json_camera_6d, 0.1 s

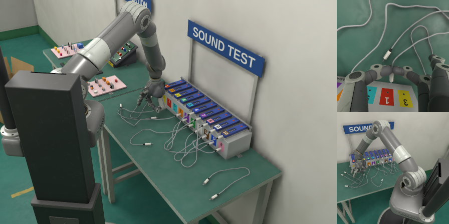R -73 -15 1905, -4 81 59, -67 -46 59, 0, tips 0 -14 157, 30 100 174, 0 8 159, -30 105 171. Base. Camera 1912, 1 -82 -57
{"arm": {"position": [-0.073, -0.015, 1.905], "rotation": [-0.742, 0.372, -0.558, -0.670, -0.456, 0.586], "gripper": 0.000, "thumb": [0.000, -0.014, 0.157], "index": [0.030, 0.100, 0.174], "middle": [0.000, 0.008, 0.159], "ring": [-0.030, 0.105, 0.171]}, "base": [0.000, 0.000, 0.000]}

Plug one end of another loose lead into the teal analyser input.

{"arm": {"position": [-0.073, -0.015, 1.905], "rotation": [-0.742, 0.372, -0.558, -0.670, -0.456, 0.586], "gripper": 0.000, "thumb": [0.000, -0.012, 0.157], "index": [0.030, 0.101, 0.173], "middle": [0.000, 0.004, 0.157], "ring": [-0.030, 0.101, 0.173]}, "base": [0.000, 0.000, 0.000]}
